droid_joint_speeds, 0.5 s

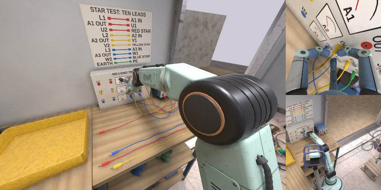R joints 1 10 81 2 27 58, 699 -3 987, 75 0 -66, 34 -86 37, 20, tips 0 -18 133, 16 9 133, -15 9 133. Torso joints 40. Base. Head -24 30. Camera 101 173 1307, 79 -35 -51, -41 -91 0

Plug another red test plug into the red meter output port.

[0.04, -0.18, 0.16, 0.83, 0.25, -1.16, 0.86, 0.000, 0.000, 0.000, -0.003, -0.002, -0.002, 0.000, 0.000, 0.000, 0.000, 0.000, 0.000, 0.000, 0.00, 0.00]
